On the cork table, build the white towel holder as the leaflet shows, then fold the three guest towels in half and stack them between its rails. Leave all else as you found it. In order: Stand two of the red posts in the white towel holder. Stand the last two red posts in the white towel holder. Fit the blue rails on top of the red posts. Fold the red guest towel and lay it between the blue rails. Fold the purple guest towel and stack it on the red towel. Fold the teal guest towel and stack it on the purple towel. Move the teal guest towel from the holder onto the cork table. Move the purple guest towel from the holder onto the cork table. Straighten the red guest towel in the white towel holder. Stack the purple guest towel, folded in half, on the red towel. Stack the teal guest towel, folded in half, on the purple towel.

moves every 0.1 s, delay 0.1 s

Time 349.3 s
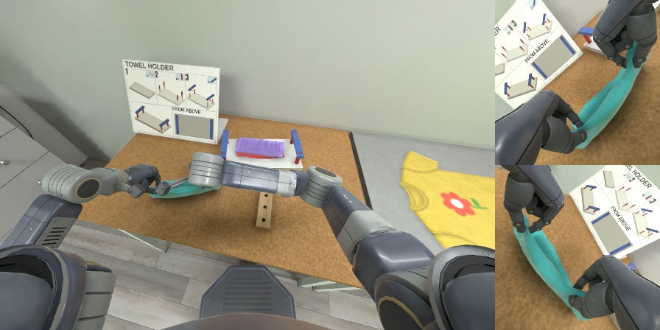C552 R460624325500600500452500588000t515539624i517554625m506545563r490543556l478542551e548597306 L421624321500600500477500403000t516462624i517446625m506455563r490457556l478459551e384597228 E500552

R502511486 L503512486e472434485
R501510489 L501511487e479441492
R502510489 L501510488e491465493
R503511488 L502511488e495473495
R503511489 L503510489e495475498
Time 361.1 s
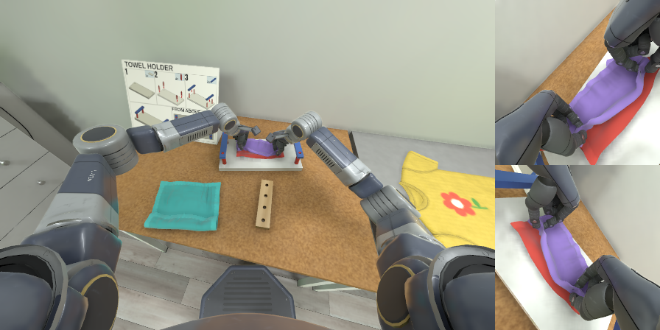C552 R532632371502600493468507594000t516541622i516556624m506544567r491540560l479540554e589599292 L494632380497600493461493408000t516463623i517447625m507456569r490459561l479460555e422567313 E500552

Rt501509497i502489496m500500497r499501498l500501498 Lt499499500i500501500m500500499r499499499l500499500
Rt500506498i500492497l500501498 Lm500500501r499499501l500500501
Rt500504499i501495499m500501498 Lt500499500m500500502r500500502l500501502
Rt500506498i501493498r500501499l500501499 Lt500495499i501504499m500500502r500500502l500501502
R500499499i501492498m500501499 L499499499t500491497i501509497m500500499r500500499l501500500
Rr500502499 L499498500t501489497i502510496m500500497r500499497l500499498
Rt500508497i501492497 Li502510496e503496502
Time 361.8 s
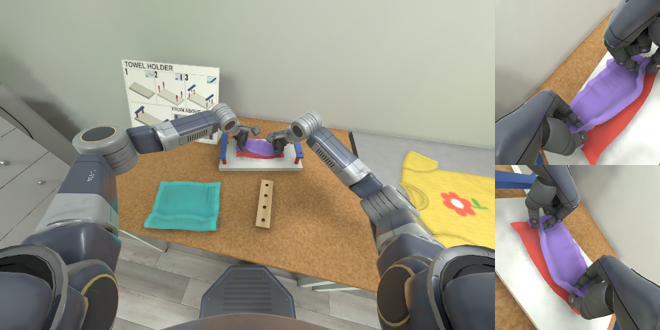C552 R532632371502600493468507594000t516540623i516556624m506545563r490541557l478542551e589599292 L494632380497600493461493408000t516464624i517448625m507456569r490459561l479460555e421567313 E500552

R500498499 L500499499m500500497r500499497l500499498
Lt500490497m500500497l500499498
R500495499 L500495499r500499498
R500489499 L499488499m500499498
R499483499 L500483499l500500499
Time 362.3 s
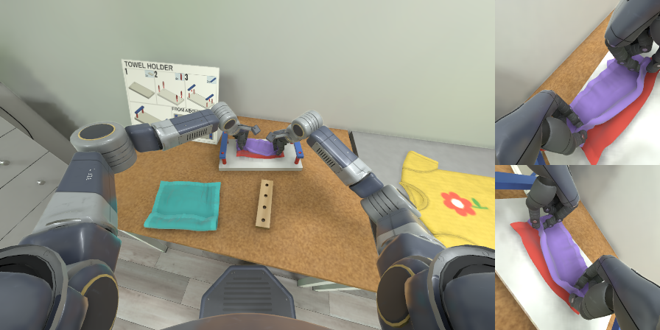C552 R532630371502600493468507595000t516540623i516556624m507545563r490543556l478542551e589599292 L494630380497600493461493408000t516463624i517447625m507456564r490458557l478458552e422565314 E500552

R499480499e502488507 L500480499
R500480499 L500479498
R500480499 L499480499r499499499
R499480499 L500480499
R500480499 L500479499
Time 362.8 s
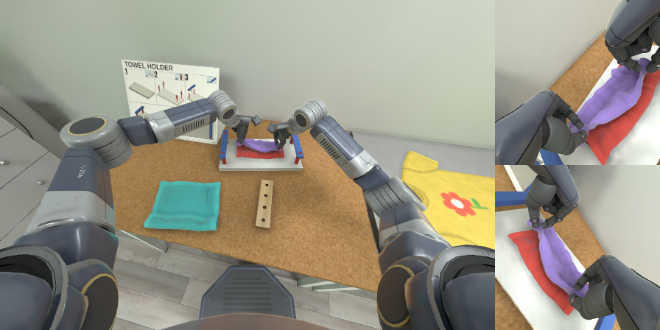C552 R532621371502600494468507595000t516540623i516556624m507545563r490543556l478542551e590594295 L494621380497600493461493408000t516463624i517447625m507455563r490457556l478458551e421561314 E500552

R500481499 L500481498
R499482499e499494504 L500483499e501490500
R499487499e500491505 L500487499
R500494499
hold
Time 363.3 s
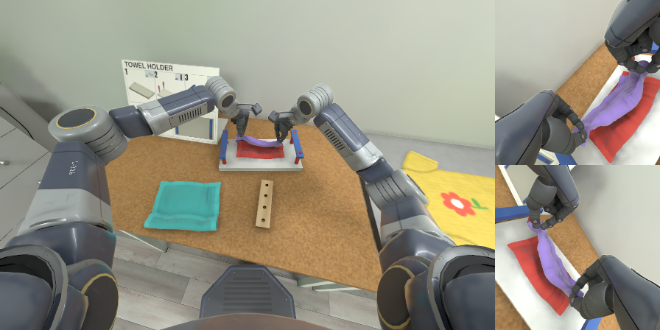C552 R532612371502600494468507594000t516540623i516556624m507545563r490543556l478542551e590589298 L494611380497600493461493408000t516463624i517447625m507455563r489457556l478458551e420556314 E500552

hold
hold
hold
R499489499501502500500 L499489498501502500500
R500479500502504501500 L499479498502504499500
R500472501503505501500 L499472498503505498500
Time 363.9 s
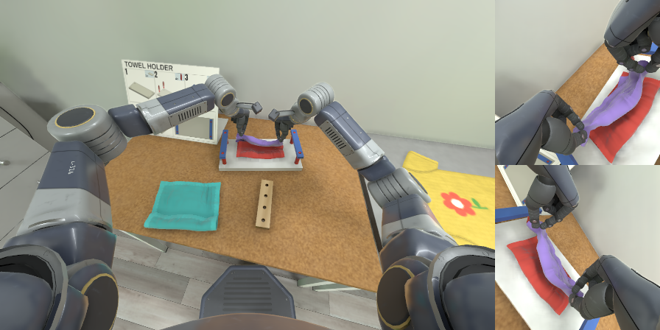C552 R532610371502600494469506595000t516540623i516556624m507545563r490543556l478542551e590588298 L494610380497600494459493409000t516463624i517447625m507455563r489457556l478458551e420555313 E500552

R501470501503505501500 L498469497503505499500
R502470496503506500500 L500469492503506499500e495487497
R504472490503505500500 L503471486503505498500e492486495
R507477478 L505477476
R510483467501499501500e516499489 L508484466500499500500
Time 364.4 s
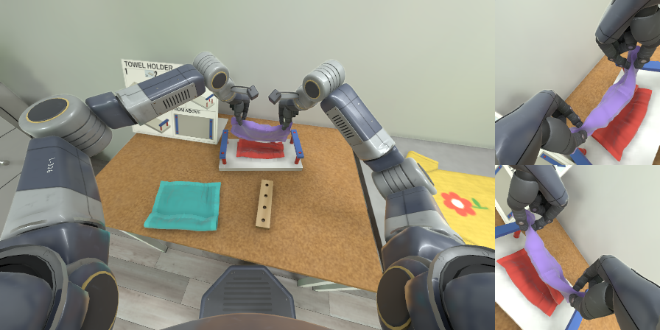C552 R533594370501600499479501598000t515540623i516556624m507545563r490543556l478542551e591582301 L494594377500600500451500413000t516463624i517447625m507455563r489457556l478458551e416549311 E500552

R511490460500498501500e518504485 L510489459500498500500
R513493458500497500500e517506483 L512492457500498500500
R516494459499497500500 L513494457500497500500
R521496462499497500500 L517496459
R529499469499497500500 L525498464499498500500e516488505
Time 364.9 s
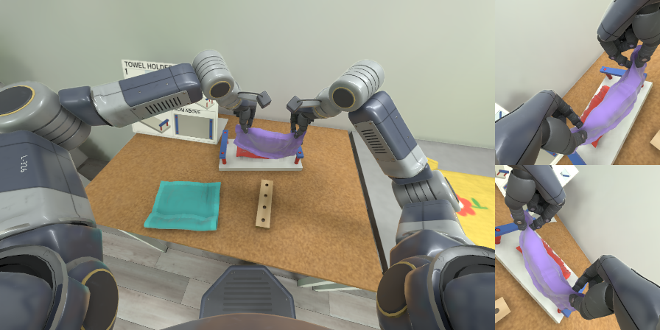C552 R540588350500600501476499597000t515540623i516556624m507545563r490543556l478542551e600584292 L500588357500600501454501411000t516463624i517447625m507455563r489457556l478458551e412542308 E500552

R537500477499497499500 L533499471499497500500
R543502487 L540501481
R545505495500498500500 L545504490500498500500
R546506500500498500500e512510471 L546505496500498500500e548499512
R545506501500498500500t501508498e511506474 L546506498500498500500e548500508
